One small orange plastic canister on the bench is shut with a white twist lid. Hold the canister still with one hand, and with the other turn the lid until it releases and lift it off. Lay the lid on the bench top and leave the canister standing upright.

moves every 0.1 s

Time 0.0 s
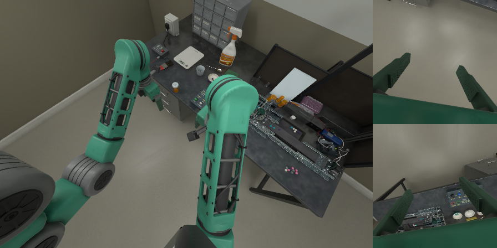C569 R523618286500600500428500569104e514588198 L461632332500600500572500431104e428605251

hold
B500503500
B501510500
B503519500
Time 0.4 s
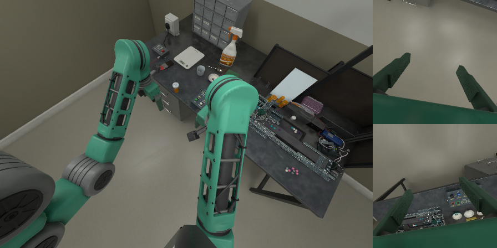C569 R523618286500600500428500569104e513588199 L461632332500600500572500431104e428605252

B505530500
B506539500
B506547500
B507554500
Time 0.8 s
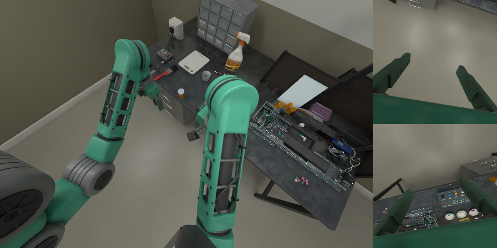C569 R523618286500600500428500569104e515588196 L461632332500600500572500431104e430605249

B508560500
B509564500
B510567501
B510568501
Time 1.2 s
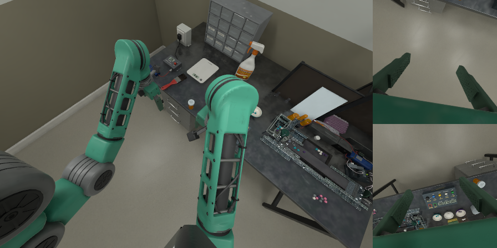C569 R523618286500600500428500569104e514588198 L461632332500600500572500431104e428605252

B509568500
B509566500
B509564500
B509559500
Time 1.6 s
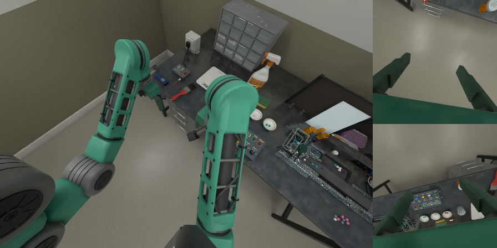C568 R523618286500600500428500569104e516588196 L461632333500600500572500431104e430605249

B508554500
B506547500
B505539500
B504531500
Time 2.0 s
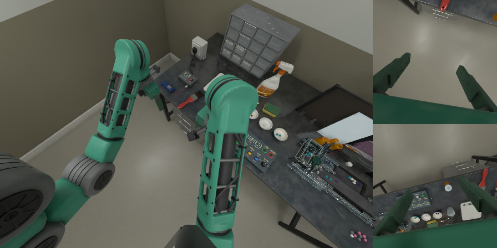C568 R523618286500600500428500569104e515588197 L461632333500600500572500431104e429605250

B503521500
B502511500
hold
hold
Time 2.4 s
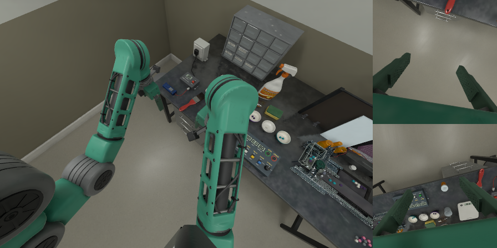C568 R523618286500600500428500569104e513588198 L461632333500600500572500431104e428605252

hold
hold
hold
R501500502500496500460 L505500499501500499460
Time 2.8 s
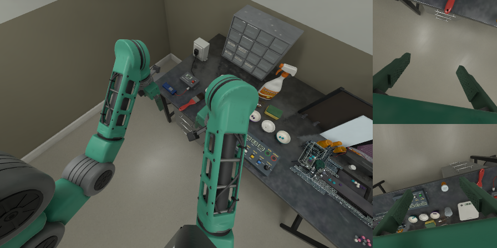C568 R523618286500600500428500569104e514588198 L461632332500600500572500431104e428605251

R503501504500490500460e501502505 L511501497503500497460e500503499
R506502509500480500460 L522502495506500495460
R509503513500471500500 L531503493508500492500
R512504517500464500460 L540505490510500490460
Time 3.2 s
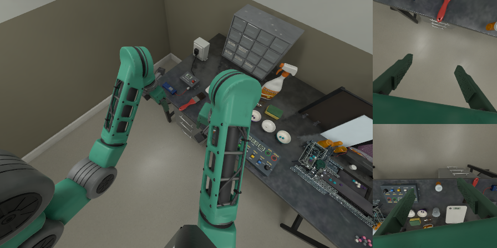C569 R525618290500600500410500544089e514587201 L471632330508599509572500431090e428610249

R513506519500459500465 L545506489512500488464
R513508520501456500500 L548506488512501487500
R513508520501455500500 L549505488512502487500
R514509520501455500500 L549505488512503487500
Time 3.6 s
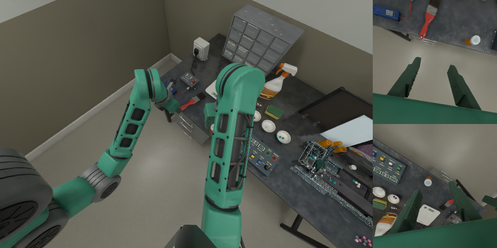C569 R530621298500600500401500484058e517584208 L490635326524594525571500429058e426622245

R514508520501455500500 L548506488512504487500
R513509520500455500500 L548506487512504487500
R513509520501456500500 L548506487512505487500
R513510521501456500500 L549505487512505486500
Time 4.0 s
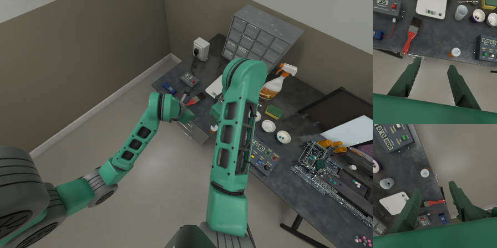C568 R536625306500600500429499430058e519580214 L510637321542583538567501425058e422628240

R514511520501456500500 L548505487511506486500
R513511520501456500500 L547506486511507486500
R513510519501458500500 L545505487510507486500
R511509517501463499500 L540505488509506488500
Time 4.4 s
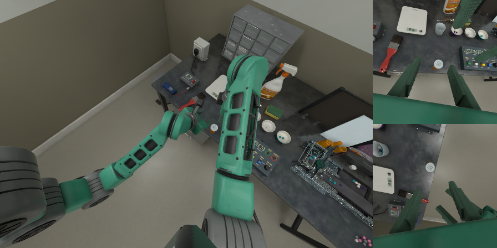C569 R541629314499600499481499402058e522576221 L528639315559567544560500420058e418630238

R509507513501471499500 L532504491507505490500
R506505509501480500500 L521503494505504493500
R504503506500488500500 L512503496503503496500
R502502503500494500500 L506501499
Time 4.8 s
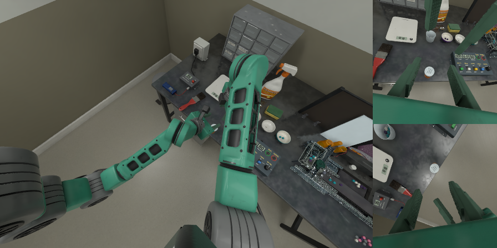C569 R543631317500600500505500400058e523573225 L536640313566559545557500418058e417631238

hold
R500500500
hold
hold
R500501500 L500502500
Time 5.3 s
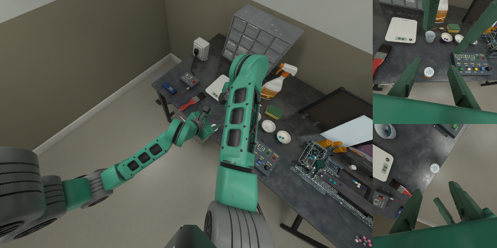C568 R543631318500600500507500400058e523573225 L537640313567559545556500417058e417631238

R500505500e500506499 L500506500e499505499
R500512500e500512500 L500512500e499512500
R500519500e500519500 L500519500e499519500
R500524500e500523500 L500523500e499522499
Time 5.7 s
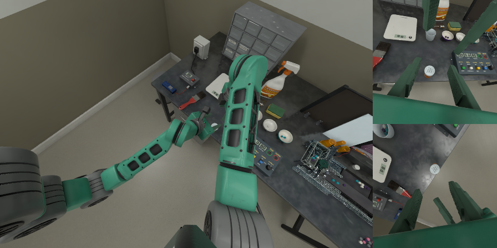C568 R543631318500600500507500400058e523572225 L537641313567559545556500417058e417630238

R500528500e500526499 L500528500e498523499
R500526500e500524499 L500526500e498523499
R500523500e500523499 L500524500e499523499
R500521500e500522499 L500521500e499523500
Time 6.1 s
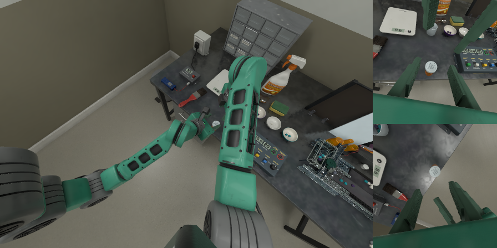C569 R543632318500600500507500400058e523573225 L537642313567559545556500417058e416630238

R500523500e500523499 L500522500e499523500
R500523500e500523500 L500522500e499523500
R500522500e500522500 L500522500e499523500
R500522500e500523499 L500523500e499523500
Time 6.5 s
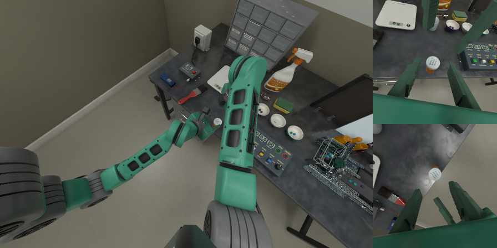C568 R543632318500600500507500400058e523573225 L537642313567559545556500417058e416630238

R500523500e500523499 L500522500e499523500
R500522500e500522500 L500522500e500523500
R500522500e500522500 L500522500e500523500
R500522500e500523499 L500523500e499523500
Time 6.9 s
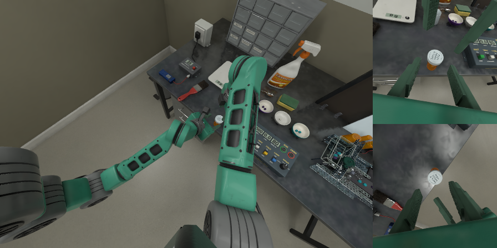C569 R543632318500600500507500400058e523574225 L537642313567559545556500417058e416631238

R500523500e500523499 L500522500e499523500
R500523500e500523500 L500523500e499523500
R500521500e500521500 L500520500e500522500
R500516500e500519500 L500516500e501522500
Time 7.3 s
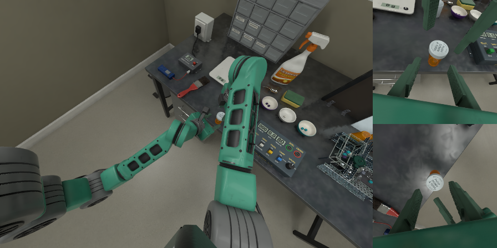C569 R543632317500600500507500400058e523573225 L537641313567559545556500417058e416630238

R500510500e500513500 L500510500e501516501
hold
hold
hold
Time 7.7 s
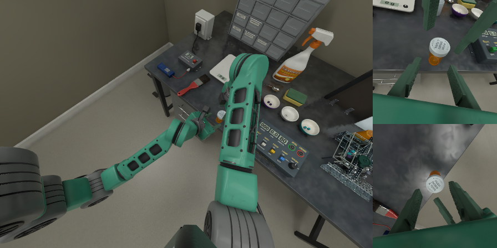C569 R543630318500600500507500400058e523573225 L537640313567559546556500417058e417631238

L500501500
hold
R500500500500500500496 L500501500500500500492
R500503500 L503504502
R500506500 L508508505
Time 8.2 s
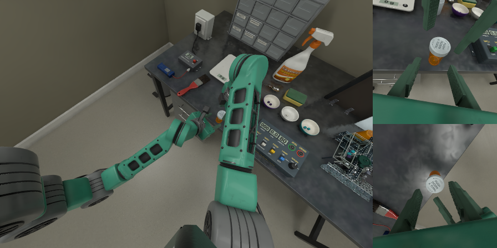C569 R543631317500600500507500400055e523573225 L537641313567559545556500417058e417632238

R500512500e500514499 L513513509e506502503
R501514500e500520499 L517515511e513501507
R501516499e500520499 L517516511e514502508
R500512500e500514499 L516513510e508501505
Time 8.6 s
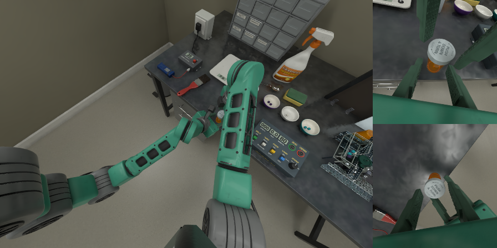C569 R543636317500600500507500400054e523579225 L543646317567559545556500417050e422632241

R500509500e500510499 L511510508e509501505
R500506500500500500479e500508499 L507506505501500499476e505501503
R500504500 L504504502
L502502501
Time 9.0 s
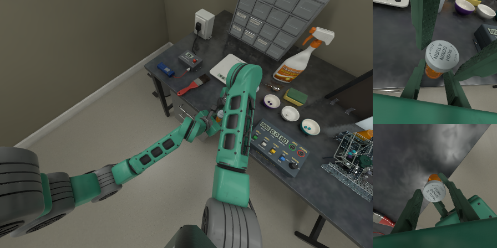C569 R543638317500600500507500400054e524582225 L546648319567558546556500417036e424632243

hold
hold
hold
hold
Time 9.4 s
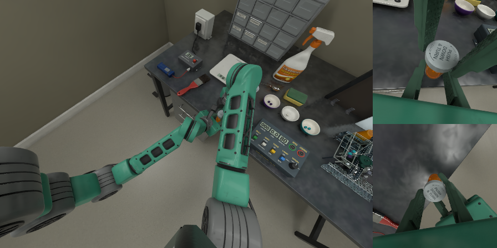C568 R543638318500600500507500400044e523582225 L547648319567558546556500417035e425632243

hold
hold
hold
R500506498
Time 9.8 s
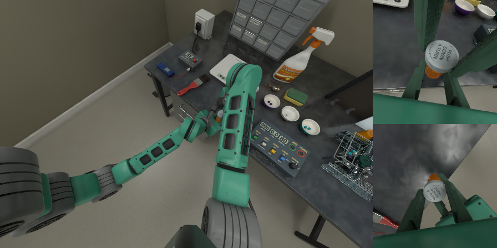C569 R543638318500600500507500400043e523582225 L547648319567558546556500417035e425632243

R499511497
R499516496500498500500 L500500500499500500500
R499520495500496500500
R499520494499489500500
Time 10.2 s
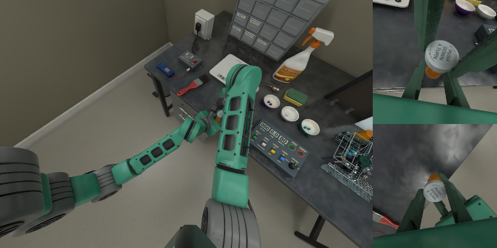C568 R543638318500600501509501400043e523583225 L546649319567558547557501418035e424632243

R499520494499481500500 L500500500
R499520494499471500500
R499520494499464500500e500512497 Le501499501
R499521494499457500500
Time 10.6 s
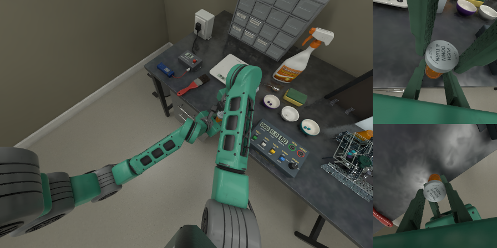C568 R543638318500600501544501410043e523583224 L546649320566558548558501419035e424632243

R498520495499453500500
R499515495499450500500e500506498 Le501499500
R499510497499450500500e500504499
R499505498499450500500e501505500
